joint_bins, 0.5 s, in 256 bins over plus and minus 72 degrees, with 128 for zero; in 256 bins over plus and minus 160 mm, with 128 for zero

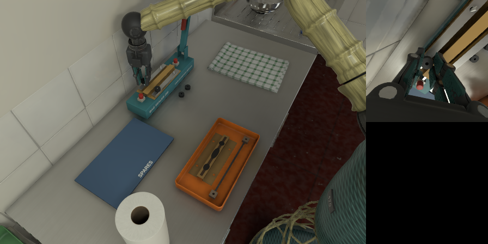R joints 125 40 40 80 -58 -72 -72, 860 -379 102, -1 0 -100, -100 -10 1, 21. Torso joints 607. Base. Camera 520 365 832, 15 -60 -78, -97 -23 -1

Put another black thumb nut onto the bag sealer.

127 128 128 128 128 129 128 35 128 128 128 128
